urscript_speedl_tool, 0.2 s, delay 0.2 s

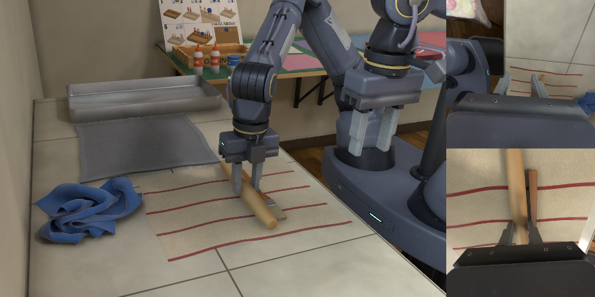R 63 453 744, 0 100 0, 94 0 35, 30. L 244 282 601, 0 100 0, -93 0 -37, 45. Base. Camera 480, 2 44 90, 100 -3 0

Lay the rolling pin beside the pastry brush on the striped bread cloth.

speedl(in_tool([0.000, 0.000, 0.000, 0.00, 0.00, 0.00]), a=5) # right
rq_move(150) # right
speedl(in_tool([0.000, 0.000, 0.000, 0.00, 0.00, 0.00]), a=5) # left
rq_move(151) # left
set_base([0.000, 0.000, 0.00])
